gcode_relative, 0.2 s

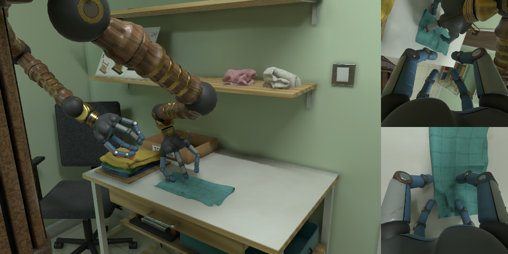R 641 -50 34, 0 -41 -91, -71 64 -29, 86, tips 0 -50 179, 51 0 179, 0 55 178, -56 -1 178. L 473 56 197, 47 -67 -57, 81 7 58, 54, tips 0 37 179, 37 0 179, 0 -37 179, -37 0 179. Base. Camera -358 -874 617, 76 59 -28, 61 -79 -4

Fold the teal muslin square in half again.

T1 G91 G1 X-2.1 Y-1.7 Z1.0 A0.0 B0.0 C0.0 S104.1
T1 M100 (thumb) 0.0 -2.4 0.0
T1 M100 (index) 2.0 0.0 0.0
T1 M100 (middle) -0.6 3.5 0.2
T1 M100 (ring) -2.0 -0.2 0.2
T2 G91 G1 X0.0 Y0.0 Z0.0 A0.0 B0.0 C0.0 S54.6
